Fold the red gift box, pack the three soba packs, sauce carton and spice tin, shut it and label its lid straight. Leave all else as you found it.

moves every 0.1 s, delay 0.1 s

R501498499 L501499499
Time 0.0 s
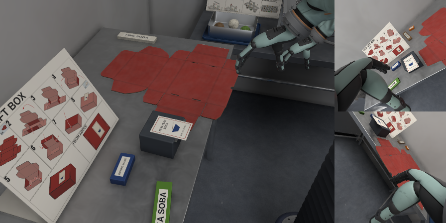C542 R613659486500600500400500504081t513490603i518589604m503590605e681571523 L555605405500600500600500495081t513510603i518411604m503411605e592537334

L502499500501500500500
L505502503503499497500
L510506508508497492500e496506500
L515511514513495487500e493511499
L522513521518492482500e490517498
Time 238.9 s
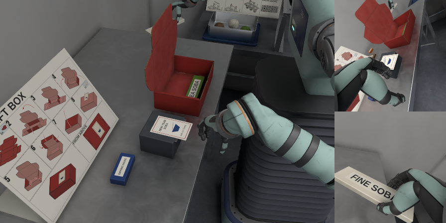C542 R506662585468591473435500576040t513514605i517566605m503566605e608621599 L529650387500600500555500416049t513491605i517430606m503430606e604627338

R527495491499482500500
R531496488500482500500
R536497483500481500500
R540497478499482500500
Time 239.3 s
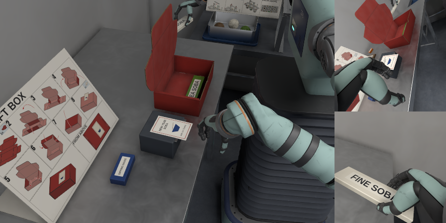C542 R520661580477591465416500555040t513514605i517566605m503566605e621610602 L529650387500600500555500416049t513491605i517430606m503430606e603627338

R539497471499483500500
R534498464500484500500
R520498456500488500500
R505497450499492499500
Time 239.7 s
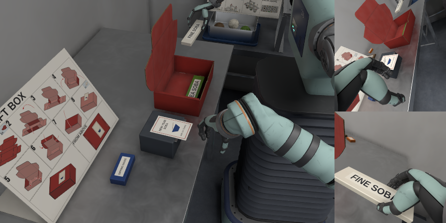C542 R533661564485591461406499535040t513514605i517566605m503566605e628604602 L529650387500600500555500416049t513491605i517430606m503430606e603627338

R495496448499495499500
R491496448499497500500
R488497449
R486497450
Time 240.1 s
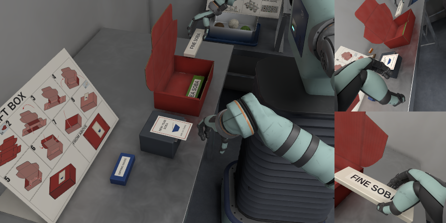C542 R530660542487591460405500531040t513514605i517566605m503566605e615619600 L529650387500600500555500416049t513491605i517430606m503430606e603627338

R485497450500499500500
R484497450
R483497451
R484498452
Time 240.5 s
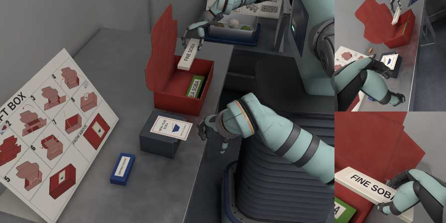C542 R522660520487591460405500530040t513514605i517566605m503566605e594636589 L529650387500600500555500416049t513491605i517430606m503430606e603627338

R485499457
R486500463
R487503468
R488504473
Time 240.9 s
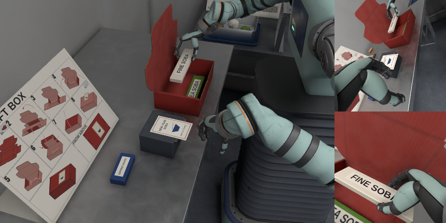C542 R515661502488591460405500530040t513514605i517566605m503566605e579644575 L529650387500600500555500416049t513491605i517430606m503430606e604627338

R493502484
hold
R501498501
hold
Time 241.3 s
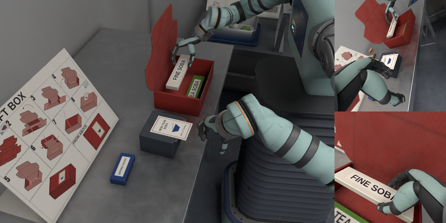C542 R513662498487591460405500530040t513514605i517566605m503566605e576645571 L529650387500600500555500416049t513491605i517430606m503430606e604627338

hold
hold
R500499502
hold
R501498502
